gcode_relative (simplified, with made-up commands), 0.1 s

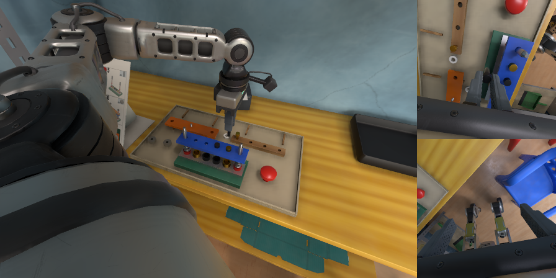R 393 -91 332, 0 0 -100, 0 -100 0, 110. L 388 362 156, 1 -1 -100, -86 -51 0, 15. Base. Head 53 45. Camera 89 65 508, 43 57 -70, 80 -60 0

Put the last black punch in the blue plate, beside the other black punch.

T2 G91 G1 X-18.6 Y6.1 Z3.7 A0.0 B0.0 C0.0 S7.7
